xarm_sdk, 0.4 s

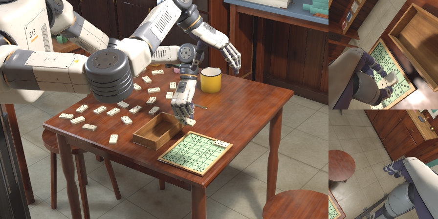R 625 17 375, 0 0 -100, 100 0 0, 96, tips 15 -12 123, 21 106 124, 4 106 125, -13 107 122, -28 104 102. L 522 215 83, 28 -1 -96, 50 85 14, 10, tips 14 -29 124, 15 -65 125, 7 -44 66, -10 -42 58, -21 -41 53. Base. Camera 687 -1289 983, -14 86 -49, 99 13 -5
right.set_servo_cartesian([624.8, 16.9, 374.6, 180.0, 0.1, 90.0])
right.set_gripper_position(850)
right.move_thumb(14.9, -12.0, 123.1)
right.move_index(21.1, 105.6, 124.2)
right.move_middle(3.9, 106.3, 125.3)
right.move_ring(-12.6, 106.7, 121.6)
right.move_little(-28.1, 104.4, 102.2)
left.set_servo_cartesian([521.6, 214.8, 83.5, 171.7, 14.2, 147.5])
left.set_gripper_position(91)
left.move_thumb(14.4, -29.2, 124.2)
left.move_index(15.3, -64.7, 125.5)
left.move_middle(6.7, -44.0, 65.8)
left.move_ring(-9.8, -41.8, 58.3)
left.move_little(-21.5, -41.1, 53.0)
base.move(0.0, 0.0, 0.0)

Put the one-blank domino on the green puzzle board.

right.set_servo_cartesian([624.7, 16.9, 374.5, 180.0, 0.0, 90.0])
left.set_servo_cartesian([605.3, 153.0, 63.7, 167.1, 14.3, 148.4])
left.set_gripper_position(0)
left.move_thumb(15.4, -41.2, 121.3)
left.move_index(17.2, -52.7, 121.4)
left.move_middle(6.7, -44.6, 62.7)
left.move_ring(-9.8, -42.6, 57.2)
left.move_little(-21.2, -41.3, 51.9)
base.move(0.1, -0.1, 0.0)
